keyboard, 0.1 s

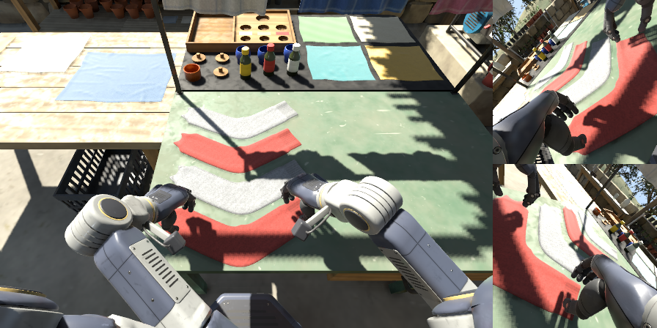R 120 547 253, 0 100 0, -50 0 87, 42, tips 15 18 124, 21 75 125, 4 76 125, -12 76 122, -27 78 110. L -155 550 230, 0 100 0, -41 0 -91, 42, tips 15 -18 124, 21 -75 126, 4 -76 125, -12 -76 122, -27 -78 110. Base. Head 0 55. Camera 1401, 0 82 57, 100 0 0

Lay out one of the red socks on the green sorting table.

R> f2 x1 L> f2
